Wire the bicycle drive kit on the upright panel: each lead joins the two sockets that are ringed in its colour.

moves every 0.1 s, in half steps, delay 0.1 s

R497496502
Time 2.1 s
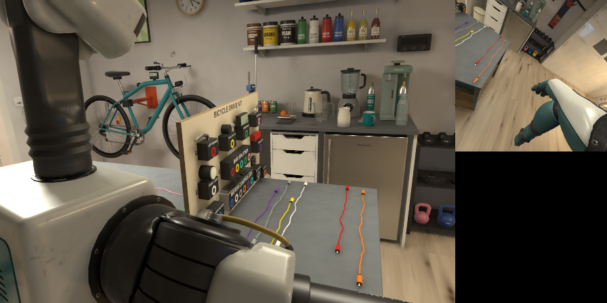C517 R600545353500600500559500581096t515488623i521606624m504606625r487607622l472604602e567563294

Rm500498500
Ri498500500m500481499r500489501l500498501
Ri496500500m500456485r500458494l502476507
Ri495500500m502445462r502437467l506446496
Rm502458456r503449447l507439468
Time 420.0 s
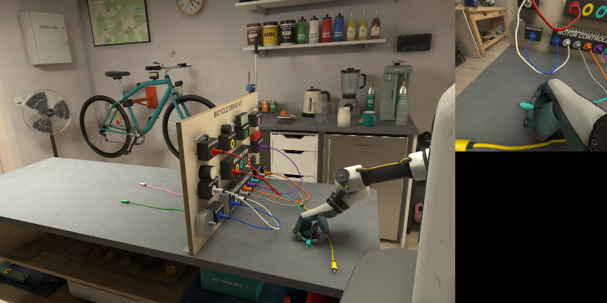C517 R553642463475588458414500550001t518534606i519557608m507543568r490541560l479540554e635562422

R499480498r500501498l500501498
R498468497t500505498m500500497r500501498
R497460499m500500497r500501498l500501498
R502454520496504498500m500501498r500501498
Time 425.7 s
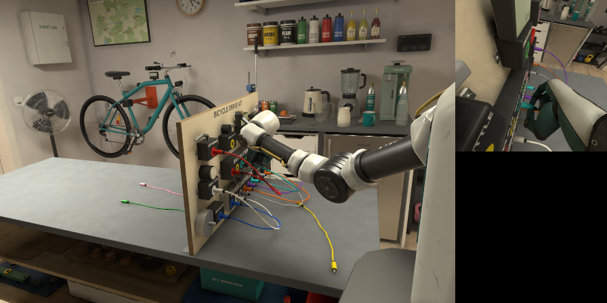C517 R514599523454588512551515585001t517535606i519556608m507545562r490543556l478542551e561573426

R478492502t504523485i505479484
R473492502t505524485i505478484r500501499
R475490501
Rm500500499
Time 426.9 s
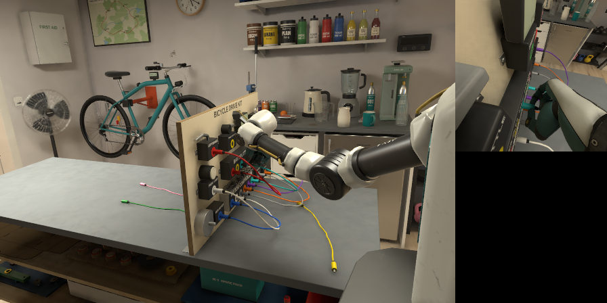C517 R512599523454588512551515585000t515536606i518556608m507545562r490543556l478542551e559571426

R501494495t500498500i500502500
R501494495t500496500i500504500
R501494495t500493501i499507499m500499503r500499502l500499501
R503492493t501494501i499507499m500499506r500498505l500499504
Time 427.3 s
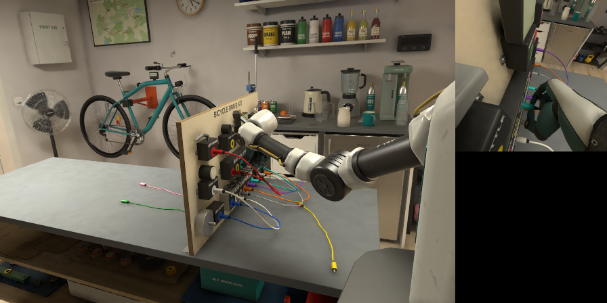C517 R512599523454588512551515585005t516533606i518560609m507545562r490543556l478541551e560572426

R504490495t501498500i499504499m500500507r500499504l500499503
R507486496t502501499i500501500m500500506r500497504l501499505
R511480496i500499500m500500505r500498504l501500503
R515472493t501501500m500499504
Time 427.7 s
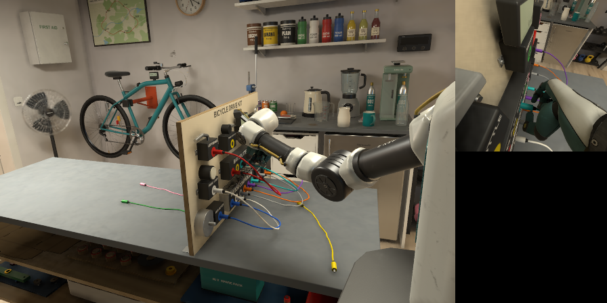C517 R513597523453588512551515585010t517529606i517565608m507544570r490540561l478540556e560572426

R523454491l500500502
R531444489500498500500t500498500i500501500r500500502
R539450488501486502500t500498500m500500501
R543470486501474502500
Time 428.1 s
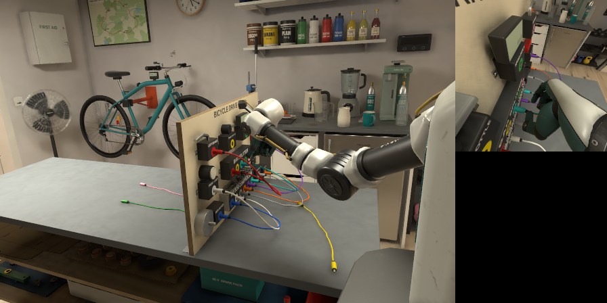C517 R517589522453588512550515585010t517529606i518565608m507543573r490539565l478540558e564572427

R542490484501466502500i500501500r500501501l501500501
R535500484501464502500
R528506485501464502500l501499501
R524506486503466501500
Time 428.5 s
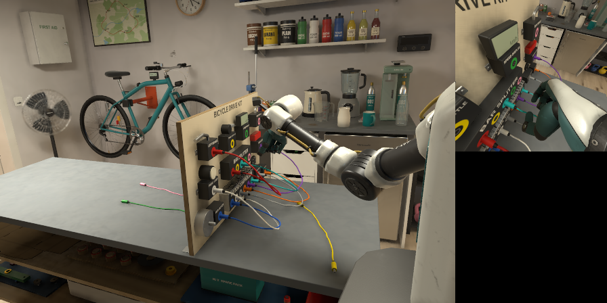C517 R525588519451587502529514594012t517528606i518566608m507543574r490540566l479540559e579574430

R520506486503472501500
R515504486501478502500
R512502488501482502500
R510500489501486502500
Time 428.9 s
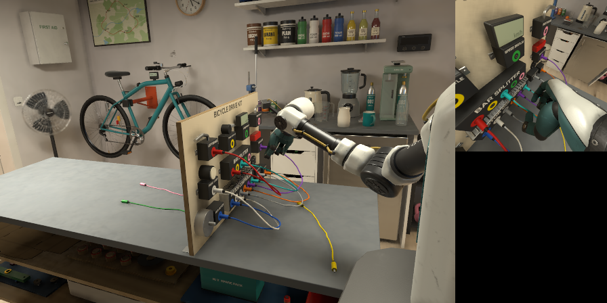C517 R528590517451587494512513598012t517528606i518566608m507543574r490540566l479539560e591574431

R506498494
R502496496500496500500
R501498497
hold
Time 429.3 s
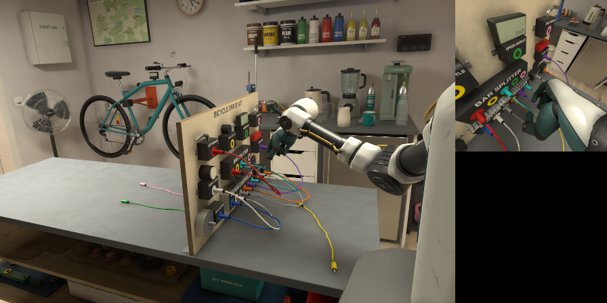C517 R529590516451587492506513599012t517528606i518566608m507543574r490540566l479539560e596573431

hold
hold
hold
B495499503
B486497508
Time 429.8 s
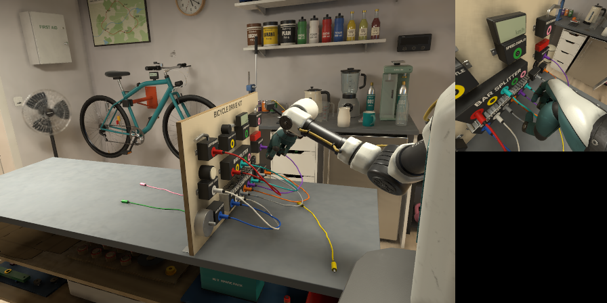C517 R530590516451587491506513599012t517528606i518566608m507543574r490540566l479539560e596573431

B475495515
B466493521
B457490527
B450488531
